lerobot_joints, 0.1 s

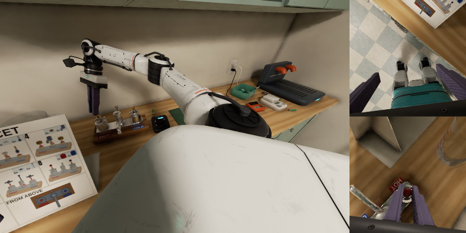R joints 95 47 -84 47 -71 93 -73, 594 -374 165, 9 40 -91, 97 -25 -1, 18. L joints 127 19 -81 102 -51 101 -90, 304 28 324, 0 0 -100, 0 -100 0, 128. Torso joints 389. Base. Head -71 39. Camera 97 -81 489, 25 -73 -63, -95 -32 0
{"right_j1.pos": 94.7, "right_j2.pos": 47.1, "right_j3.pos": -83.8, "right_j4.pos": 47.0, "right_j5.pos": -70.9, "right_j6.pos": 93.5, "right_j7.pos": -72.9, "right_grip.pos": 14, "left_j1.pos": 126.6, "left_j2.pos": 18.6, "left_j3.pos": -81.1, "left_j4.pos": 102.3, "left_j5.pos": -51.0, "left_j6.pos": 100.6, "left_j7.pos": -89.7, "left_grip.pos": 100, "t1.pos": 389.3, "forward.pos": 0.0, "left.pos": 0.0, "turn_left.pos": 0.0, "pan.pos": -71.4, "tilt.pos": 39.4}

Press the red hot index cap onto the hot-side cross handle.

{"right_j1.pos": 94.8, "right_j2.pos": 47.2, "right_j3.pos": -83.8, "right_j4.pos": 47.1, "right_j5.pos": -70.9, "right_j6.pos": 93.5, "right_j7.pos": -73.0, "right_grip.pos": 0, "left_j1.pos": 126.6, "left_j2.pos": 18.6, "left_j3.pos": -81.1, "left_j4.pos": 102.2, "left_j5.pos": -51.1, "left_j6.pos": 100.6, "left_j7.pos": -89.7, "left_grip.pos": 100, "t1.pos": 389.3, "forward.pos": 0.1, "left.pos": 0.0, "turn_left.pos": 0.0, "pan.pos": -71.4, "tilt.pos": 39.4}
